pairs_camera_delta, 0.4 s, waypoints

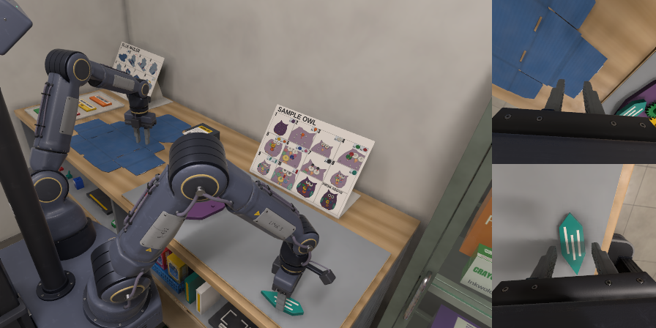R 103 342 862, -7 83 55, -50 44 -74, 55. L -418 -96 1352, -7 83 55, 98 17 -13, 29. Base. Camera 799, 7 -83 -55

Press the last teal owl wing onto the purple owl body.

R: position x=-1 y=+0 z=+2 rotation rx=-0.1 ry=+0.0 rz=-0.1 | L: position x=+0 y=+0 z=+0 | base forward=+0 left=+0 turn_left=+0.0
